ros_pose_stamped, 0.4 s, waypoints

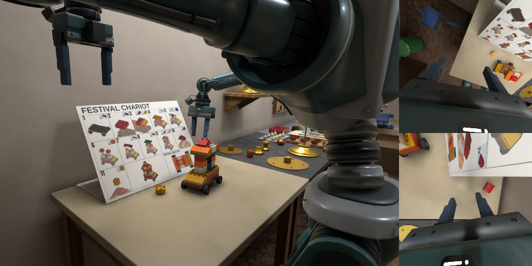R 547 -197 125, -4 16 -99, 98 19 -1, 46. L 423 332 344, 1 0 -100, 19 -98 0, 88. Base. Camera -105 585 346, 63 -75 -21, -76 -64 3
right_pose: {position: {x: 0.5465, y: -0.1974, z: 0.1249}, orientation: {x: -0.634, y: -0.769, z: -0.050, w: 0.069}}
right_gripper: {position: 0.0463}
left_pose: {position: {x: 0.4232, y: 0.3321, z: 0.3442}, orientation: {x: -0.995, y: -0.097, z: -0.004, w: 0.000}}
left_gripper: {position: 0.0884}
base: {forward: 0.0000, left: 0.0000, turn_left: 0.000}

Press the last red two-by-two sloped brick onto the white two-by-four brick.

right_pose: {position: {x: 0.5537, y: -0.1966, z: 0.1229}, orientation: {x: -0.668, y: -0.736, z: -0.072, w: 0.083}}
left_pose: {position: {x: 0.4234, y: 0.3319, z: 0.3452}, orientation: {x: -0.995, y: -0.100, z: -0.001, w: 0.000}}
